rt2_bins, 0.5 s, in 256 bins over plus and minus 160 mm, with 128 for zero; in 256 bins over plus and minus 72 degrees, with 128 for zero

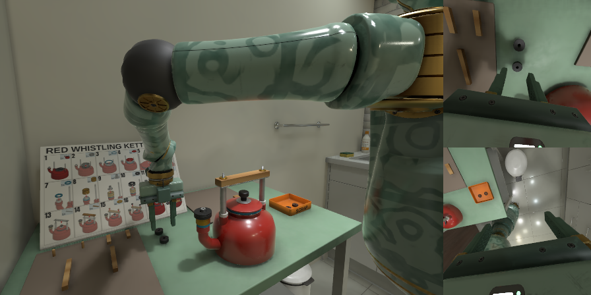R 381 -297 410, 3 0 -100, -1 -100 -1, 110. L 491 422 60, 0 -1 -100, -14 -99 1, 42. Base. Camera -42 570 345, 83 -54 -13, -54 -84 0

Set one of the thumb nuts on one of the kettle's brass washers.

0 128 128 128 128 128 128 0 129 128 98 128 128 128 167 128 128 128
